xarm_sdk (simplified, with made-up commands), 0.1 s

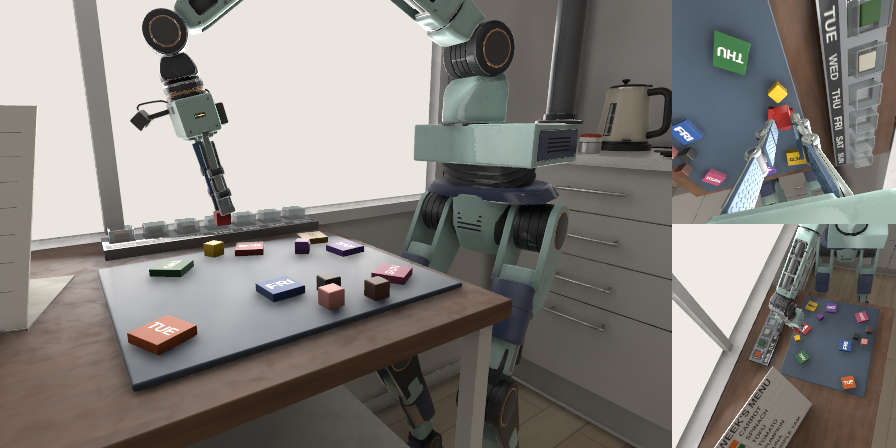R 527 -202 106, -24 6 -97, -22 -98 -1, 24. Base. Camera 868 475 235, -66 -72 -23, -74 68 0
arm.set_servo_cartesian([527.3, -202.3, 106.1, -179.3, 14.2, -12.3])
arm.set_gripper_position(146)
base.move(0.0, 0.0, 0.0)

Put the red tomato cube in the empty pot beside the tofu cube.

arm.set_servo_cartesian([505.1, -259.9, 106.1, -179.7, 14.2, -11.7])
arm.set_gripper_position(0)
base.move(-0.1, 0.0, 0.0)
